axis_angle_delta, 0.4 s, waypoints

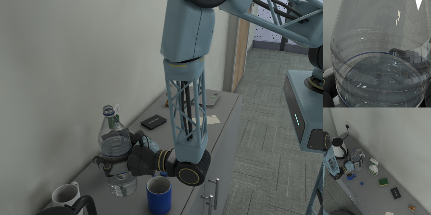R 699 223 198, 99 -13 -10, -11 -99 13, 44, tips 0 -38 175, 30 28 177, 0 29 177, -30 31 178. Camera 352 817 706, 24 -85 -48, -97 -26 -3

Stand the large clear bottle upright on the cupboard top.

position: 1.7 2.6 -2.9; rotation: 0.86 0.22 -0.46 7.4; gripper: 2.9; thumb: 0.0 2.4 -0.6; index: 0.0 -0.9 -0.1; middle: 0.0 -1.1 -0.2; ring: 0.0 -1.1 -0.2
